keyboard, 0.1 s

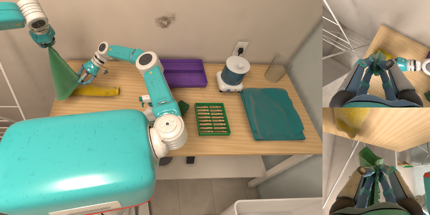R -358 826 698, -67 61 -42, 1 -56 -83, 0, tips 0 -5 123, 8 0 124, 0 8 126, -5 0 126. L -428 583 691, -26 87 43, 30 -35 89, 1, tips 0 5 124, 7 0 123, 0 -9 126, -7 0 126. Base. Camera 992, 6 83 56, 100 -7 0

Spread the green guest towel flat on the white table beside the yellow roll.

L> x1
